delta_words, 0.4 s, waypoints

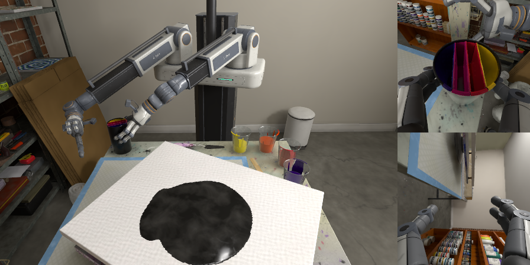R -465 493 735, 43 11 -90, 5 -99 -10, 98, tips 0 -58 146, 12 57 147, -12 57 147. L -330 501 810, -78 57 -26, -31 0 95, 70, tips 0 47 146, 12 -40 147, -12 -42 147. Camera 1463, -1 53 85, 100 2 0

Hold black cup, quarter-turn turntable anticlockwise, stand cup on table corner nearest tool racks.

R near 1 tipaway 0 open 1t500501500i500500500m500501500 L right 2 up 3 away 1 tipaway 0 open 8t500505500i500495500m500495500
